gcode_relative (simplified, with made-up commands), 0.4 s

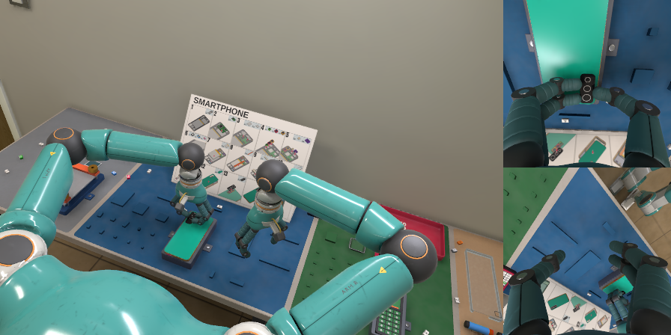R 423 -146 127, 1 1 -100, -73 69 0, 65, tips 0 -42 146, 12 40 146, -12 40 146. L 499 86 36, -1 0 -100, 1 100 0, 14, tips 0 16 129, 12 -15 131, -12 -15 130. Base. Camera -161 -262 881, 73 20 -65, 34 -94 9

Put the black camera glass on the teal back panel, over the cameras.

T1 G91 G1 X0.0 Y0.0 Z0.0 A0.0 B0.0 C0.0 S65.1
T2 G91 G1 X0.0 Y0.0 Z0.0 A0.0 B0.0 C0.0 S16.0
T2 M100 (thumb) 0.0 3.7 1.2
T2 M100 (index) 0.0 -4.5 1.1
T2 M100 (middle) 0.0 -4.1 1.4
